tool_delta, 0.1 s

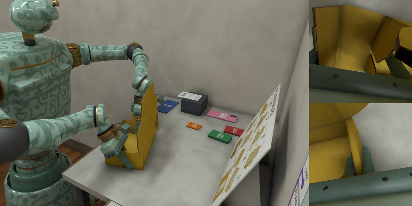R -85 535 617, 52 85 -13, -21 -2 -98, 10. L -55 536 862, -3 100 -9, -19 -9 -98, 110. Base. Camera 1335, 0 43 90, 100 -1 0

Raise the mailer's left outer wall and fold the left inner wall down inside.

R496502511499502499499 L500509503500500501499 B500500500
